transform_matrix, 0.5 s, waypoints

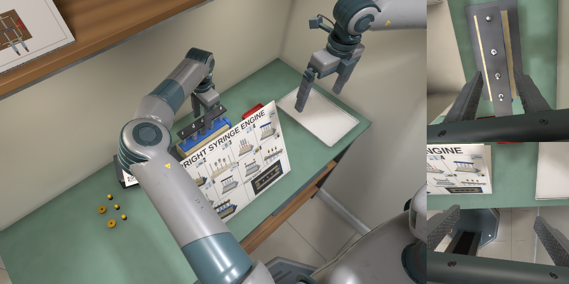R 482 -203 365, 0 0 -100, 0 -100 0, 128. L 720 50 164, 0 0 -100, 98 19 0, 52. Base. Camera 138 333 977, 49 -27 -83, -49 -87 0
right matrix: 1.000 0.000 -0.003 0.482 0.000 -1.000 0.001 -0.203 -0.003 -0.001 -1.000 0.365; gripper: 0.128
left matrix: -0.186 0.983 -0.001 0.720 0.983 0.186 -0.001 0.050 0.000 -0.001 -1.000 0.164; gripper: 0.052
base: 0.000 0.000 0.000

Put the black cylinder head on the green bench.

right matrix: 1.000 0.000 -0.001 0.482 0.000 -1.000 0.000 -0.203 -0.001 0.000 -1.000 0.366
left matrix: -0.186 0.983 0.006 0.719 0.983 0.186 0.003 0.050 0.001 0.006 -1.000 0.163; gripper: 0.024
